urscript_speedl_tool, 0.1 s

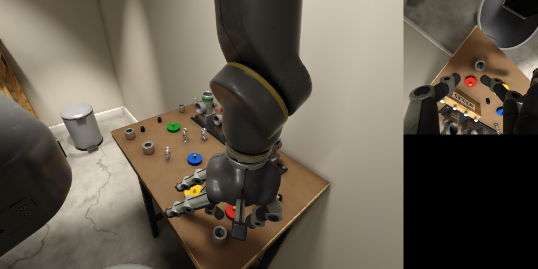R 77 370 218, 5 100 6, -97 3 26, 42, tips 0 -34 176, 30 124 157, 0 31 178, -30 124 157. Camera 458, 2 61 79, 100 -3 0

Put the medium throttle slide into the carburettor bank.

speedl(in_tool([-0.003, -0.020, 0.022, 0.10, 0.00, 0.28]), a=5)
rq_move(184)
set_thumb([0.000, 0.000, 0.000])
set_index([0.000, 0.000, 0.000])
set_middle([0.000, 0.000, 0.000])
set_ring([0.000, 0.000, 0.000])
